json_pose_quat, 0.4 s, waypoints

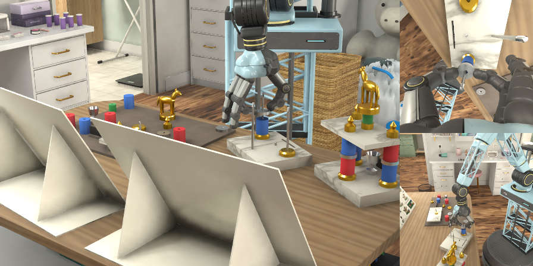R 630 -19 103, -1 11 -99, 42 -90 -11, 29, tips 0 -28 158, 30 94 176, 0 24 160, -30 95 176. Camera 2351 1 659, -94 -10 -34, -10 99 -2
{"arm": {"position": [0.630, -0.019, 0.103], "rotation": [0.055, -0.975, -0.214, -0.007], "gripper": 0.029, "thumb": [0.000, -0.028, 0.158], "index": [0.030, 0.094, 0.176], "middle": [0.000, 0.024, 0.160], "ring": [-0.030, 0.095, 0.176]}}

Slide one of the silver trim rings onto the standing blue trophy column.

{"arm": {"position": [0.630, -0.020, 0.088], "rotation": [0.056, -0.975, -0.212, -0.015], "gripper": 0.031, "thumb": [0.000, -0.029, 0.158], "middle": [0.000, 0.025, 0.161]}}
